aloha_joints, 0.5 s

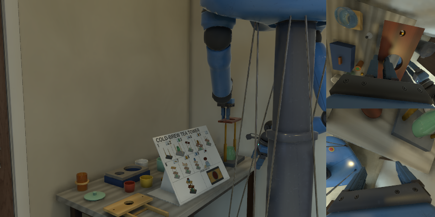R joints -18 -28 109 0 -56 125, 329 -135 63, 40 13 -91, 88 -32 34, 83. L joints -30 40 67 0 -107 162, 579 -74 270, 0 0 -100, -74 -67 0, 18. Torso joints 787. Base. Camera -1050 735 531, 96 -24 -11, -25 -97 0
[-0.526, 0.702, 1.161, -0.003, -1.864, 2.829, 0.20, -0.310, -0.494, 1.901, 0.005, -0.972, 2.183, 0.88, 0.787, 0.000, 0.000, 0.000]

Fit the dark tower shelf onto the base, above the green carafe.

[-0.526, 0.694, 1.134, -0.001, -1.829, 2.830, 0.10, -0.311, -0.494, 1.901, 0.005, -0.972, 2.183, 0.88, 0.787, 0.000, 0.000, 0.000]
